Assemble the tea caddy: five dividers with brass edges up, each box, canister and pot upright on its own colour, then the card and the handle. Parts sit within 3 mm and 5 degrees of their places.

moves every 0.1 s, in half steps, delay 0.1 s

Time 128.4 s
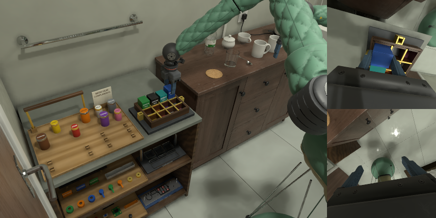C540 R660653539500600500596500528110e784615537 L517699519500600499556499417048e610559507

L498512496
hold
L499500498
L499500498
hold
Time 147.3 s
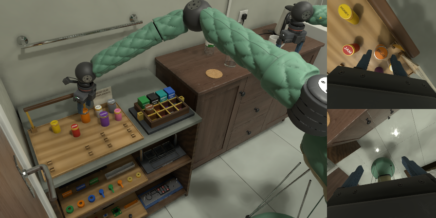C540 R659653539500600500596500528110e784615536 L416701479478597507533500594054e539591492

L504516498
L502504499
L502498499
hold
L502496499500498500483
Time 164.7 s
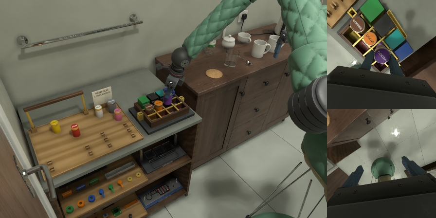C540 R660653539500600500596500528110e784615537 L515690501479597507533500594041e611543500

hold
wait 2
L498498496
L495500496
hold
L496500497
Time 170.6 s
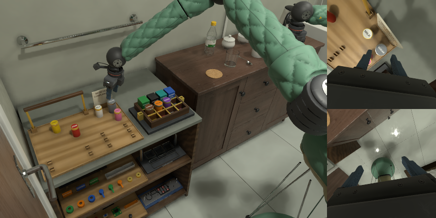C540 R659653539500600500596500528110e784615536 L445693498479598507533500594054e560566498

L504508498e497526506
L504502498e501520506
Le501518506
hold
hold
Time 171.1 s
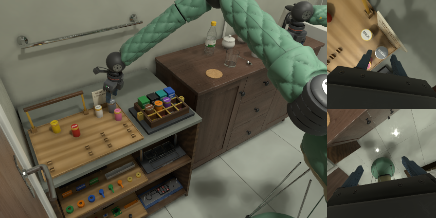C540 R659653539500600500596500528110e784615536 L445697498479597508533500594054e559568498

hold
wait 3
L502494499
L504494500
hold
hold
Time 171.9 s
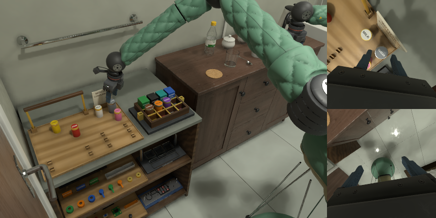C540 R659653539500600500596500528110e784615536 L445696498479597508533500594054e559568498

hold
L502506499
L501518502
L501530502
L500534500
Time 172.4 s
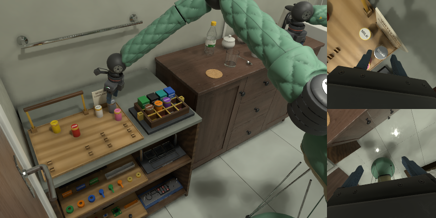C540 R659653539500600500596500528110e784615536 L445699498479597508533500594054e559569499

L501528497
L503518496e505546513
L504506498e510542515
Le507528510
hold
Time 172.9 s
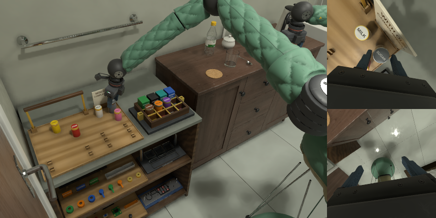C540 R659653539500600500596500528110e784615536 L445705498479597508533500594054e559576500

L501498497498498501483
hold
L502498499500500500500
L501496497500500500493
hold
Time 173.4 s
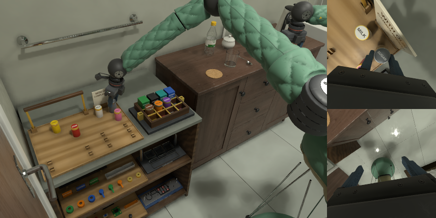C540 R659653539500600500596500528110e784615537 L445705498479597507533500595041e559576500

hold
Le496510500
Le485496492
Le476486486
Le474482482
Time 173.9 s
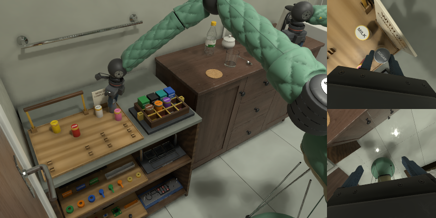C540 R659653539500600500596500528110e784615536 L445705498479597506533501595041e558574499

L500492500
L502480499
L502460499e522512515
L502434499e541516526
L504414498e544502522
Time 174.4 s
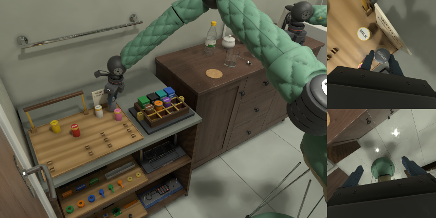C540 R659653539500600500596500528110e784615536 L445698498479598507532501595041e558568498

L504404500e535482510
L508408498e531470503
L523426501e538474507
L546448505e551480514
L576468511
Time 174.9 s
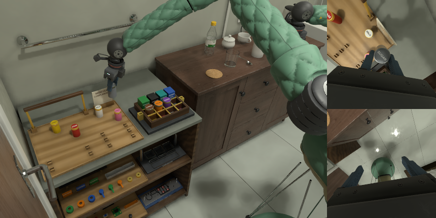C540 R659653539500600500596500528110e784615536 L449680499479597507533501595041e566560498

L600486512
L611492515
L611496513502500499500e586488517
L611498513e585490513
L609496512e588492511
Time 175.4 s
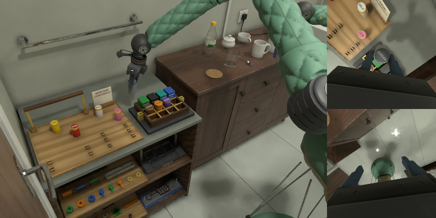C540 R660653539500600500596500528110e784615537 L475677502478597507533500595041e588552502

L609498512499500498500e593498511
L607498513e583490503
L608500514e580486497
L607498513e572476491
L606500511e549456478
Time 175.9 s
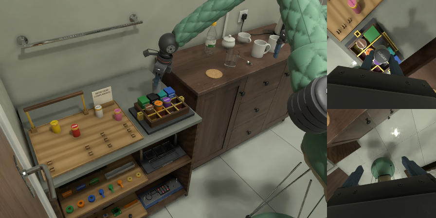C540 R660653539500600500596500528110e784615537 L504677505479597507533500595041e611545501

L599506510501500497500e519442467
L579520507e501462477
L556536506e494494497
L529550503e493532520
L509552500e495552532
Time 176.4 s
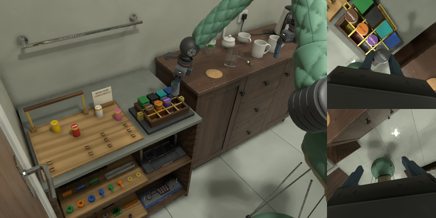C540 R660653539500600500596500528110e784615537 L525682508479598507532500595041e617532493

L502544499e498552530
L499524498e500538521
hold
hold
hold
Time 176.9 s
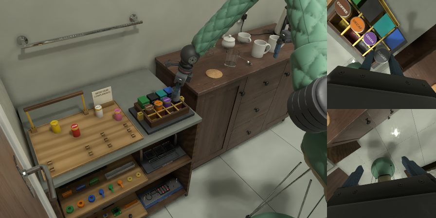C540 R660653539500600500596500528110e784615537 L525690508480598507533500595041e616538497

hold
hold
hold
hold
hold
hold
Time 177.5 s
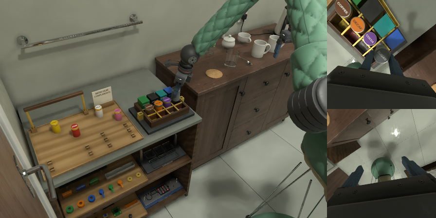C540 R660653539500600500596500528110e784615537 L525690508480598507533500595041e616538497

hold
L497500495
L495502496
hold
hold
hold
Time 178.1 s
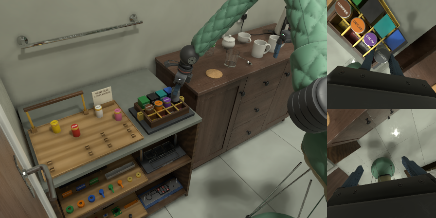C540 R660653539500600500596500528110e784615537 L525691508480598507533500595041e615539497

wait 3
L500504496
L500510496
L500516496
L498520496e502536520
L498524496
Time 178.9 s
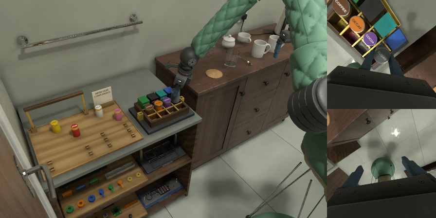C540 R660653539500600500596500528110e784615537 L525694507480598507533500595041e615541499

L500530496
L500530496e498546522
L498530496
L499522498
L501514497500500500500
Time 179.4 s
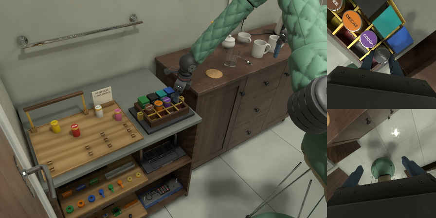C540 R660653539500600500596500528110e784615537 L525701507480598507532500595041e614547502

hold
hold
hold
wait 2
L498500496500500500510
L498500496500500500505
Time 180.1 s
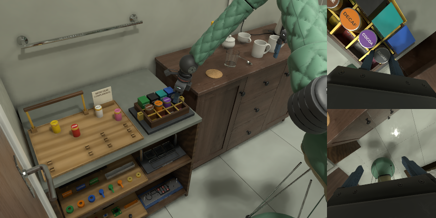C540 R660653539500600500596500528110e784615537 L525702507480598507532500595041e614549503

hold
hold
hold
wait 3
L499486498
L499470498
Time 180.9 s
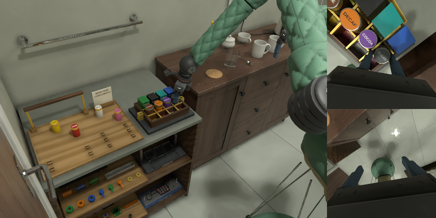C540 R660653539500600500596500528110e784615537 L525702507480598507532500595046e614549503

L498446496
L493430492
L469430485
L444444476e469486494
L417466468499502498500e434498499
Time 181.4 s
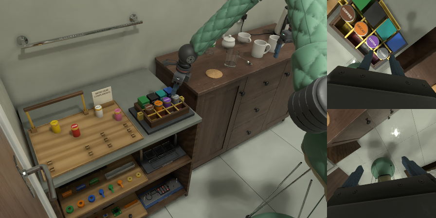C540 R660653539500600500596500528110e784615537 L521688506479598507532500595046e618541499

L399482461e414508501
L391494459e405520501
L393496458500502500500
L396498459
L398498459500502500500e434556517
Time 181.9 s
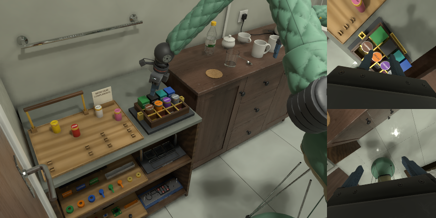C540 R659653539500600500596500528110e784615537 L495685497481598506534501594046e596539497

L397498460e434564517
L397498460500502500500
L394498460501502502500
L393498458501502502500
L396498459500502500500e412538484
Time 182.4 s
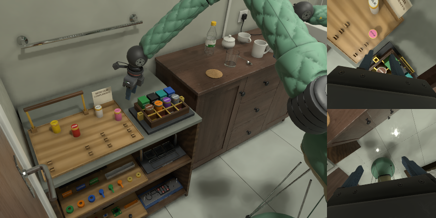C540 R659653539500600500596500528110e784615536 L465685487481598507536500593046e571549496

L396496459500502500500
L396496459
L396498459500502500500
L399498461e419546473
L398498459501502502500
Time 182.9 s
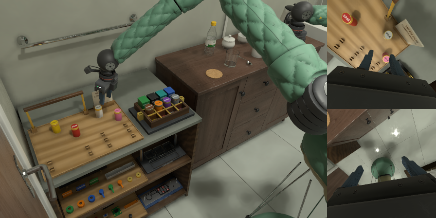C540 R659653539500600500596500528110e784615536 L437685477482598507537500593046e548557489

L397496460501504502500
L399494461
L398496462e423556462
L397496460501502502500
L396496459
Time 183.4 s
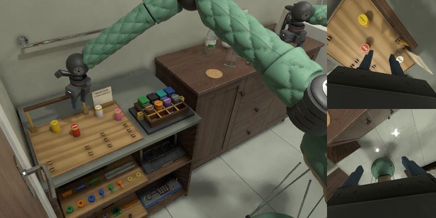C540 R659653539500600500596500528110e784615536 L412685469482598507539500592046e532565481

L402502462500502500500
L410514464
L422530469501502502500e434578449
L453546480e453570464
L478552489e468564479
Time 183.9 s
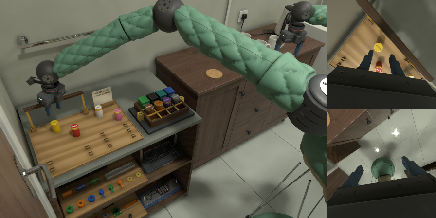C540 R659653539500600500596500528110e784615536 L387692460483598507541500591046e510582465

L496542497
L502526499
L504510500
hold
hold
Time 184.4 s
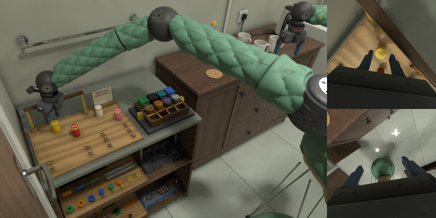C540 R659653539500600500596500528110e784615536 L386699460482598508541500591046e509587464

hold
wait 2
L505494502
L505492502
L505492502
hold
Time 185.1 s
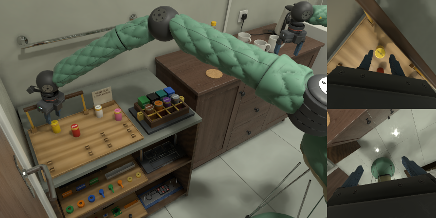C540 R659653539500600500596500528110e784615536 L387699460482598508541500591046e509587465

hold
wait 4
L502504495
L501514493
L502526492
L502530495
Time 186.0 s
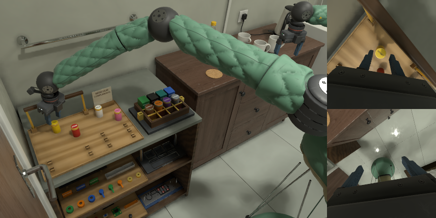C540 R659653539500600500596500528110e784615536 L387701459482598508541500591046e508588464

L503524496
L504512498500500500500
L504504498
hold
hold
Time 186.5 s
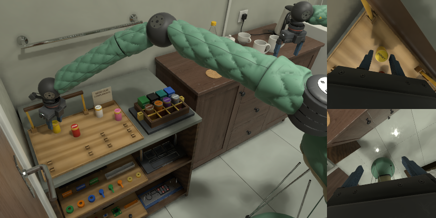C540 R659653539500600500596500528110e784615536 L387707459483598508541500591046e507592464

L502494499500500500483
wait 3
L504496498500500500493
hold
hold
L502496499
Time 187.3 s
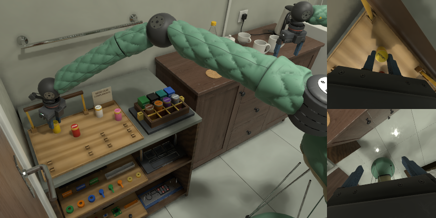C540 R659653539500600500596500528110e784615536 L387707459483598507541500591033e507593464

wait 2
L502482499
L502466499
L502436499
L504414498
L509398500e513454507
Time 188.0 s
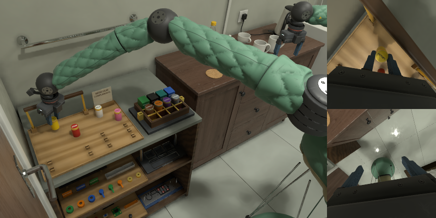C540 R659653539500600500596500528110e784615536 L386699459483598508541500591033e508589465

L514396501e518448508
L540408506
L567428511
L594450518
L607470517
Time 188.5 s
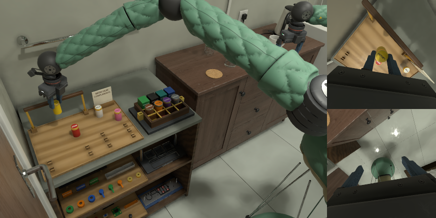C540 R659653539500600500596500528110e784615536 L396677461482598508541500591033e517570469

L614486518e575456550
L617494519e573460547
L614496518e574466544
L614498518e576472543
L614498518e576474540
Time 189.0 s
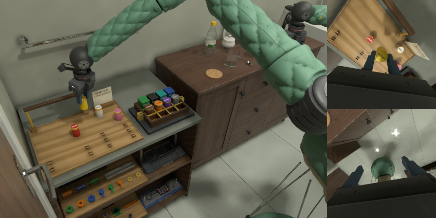C540 R659653539500600500596500528110e784615536 L425675465482598508541500591033e537553480

L615496520e578476540
L615496520e579476537
L618498520e582478533
L617496519e582480530
L617498519e584482529
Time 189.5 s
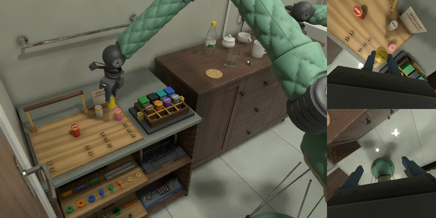C540 R659653539500600500596500528110e784615536 L454675470482598508541500591033e558542486

L614496518e585484527
L612498519e584488525
L612504519e584492525
L609512516e579498523
L602530516e565510524
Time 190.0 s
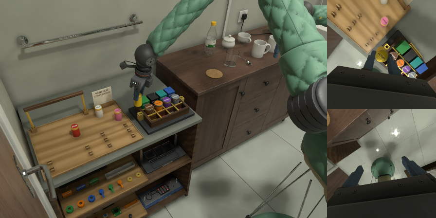C540 R660653539500600500596500528110e784615537 L487676475482598507541501591033e584534491

L585544513e543524525
L557560508501500497500
L526564502
L506554499e490554528
L499532498e504550528
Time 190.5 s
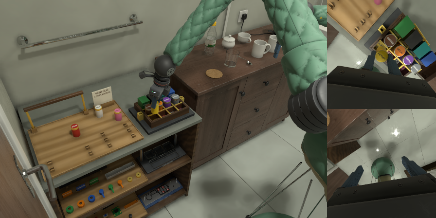C540 R660653539500600500596500528110e784615537 L500689477483598507541500591033e588538495

L500512496
hold
hold
hold
hold
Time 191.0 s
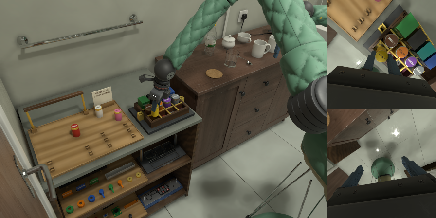C540 R660653539500600500596500528110e784615536 L500692477483598508541500591033e588543498

hold
L499500498
L496502497
hold
hold
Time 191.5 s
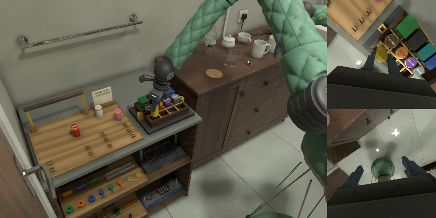C540 R660653539500600500596500528110e784615536 L499692477483598507541500591033e588544498

L498498496
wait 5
L501504497
L503512496
L503516496
L500518496
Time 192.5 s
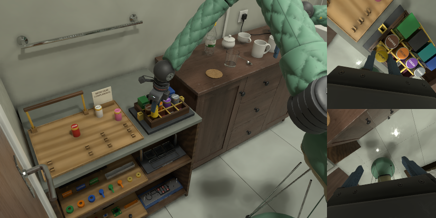C540 R660653539500600500596500528110e784615536 L499694477483598508541500591033e587545498

L498524496e510552527
L499528498e522570536
L502532499e517564532
L499528498e501544518
L498520496e494528510
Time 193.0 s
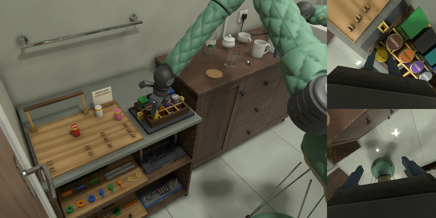C540 R660653539500600500596500528110e784615537 L500702477483598507541500591033e589557504

L500512496e497520506
Le497512504
L501500497
L499500498500500500504
hold
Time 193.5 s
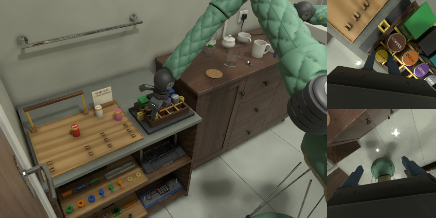C540 R660653539500600500596500528110e784615536 L500704477483598508541500591033e588558504

hold
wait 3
L499500498500500500510
L499500498500500500506
hold
L500498496
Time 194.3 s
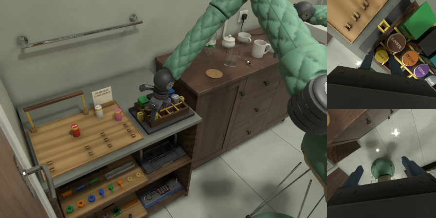C540 R660653539500600500596500528110e784615536 L499704477483598507541500591043e588558504

hold
hold
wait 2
L499486498
L499474498
L498458496
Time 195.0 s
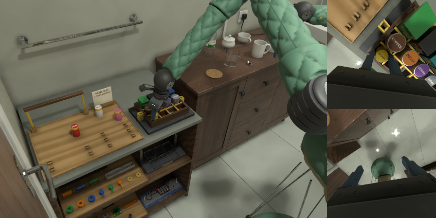C540 R660653539500600500596500528110e784615537 L499703477483598507541500591039e589556504

L493450495
L469456489
L445472482500500500507e460496490
L419490476e433512489
L401496472e418524487
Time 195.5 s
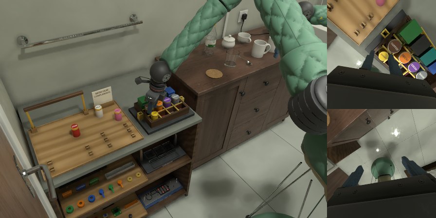C540 R660653539500600500596500528110e784615537 L492693474483598507541500591046e583551500

L392498468e416532488
L393498467e417536486
L396498468501500502500e418538483
L397498469e422540483
L394498469e422544481
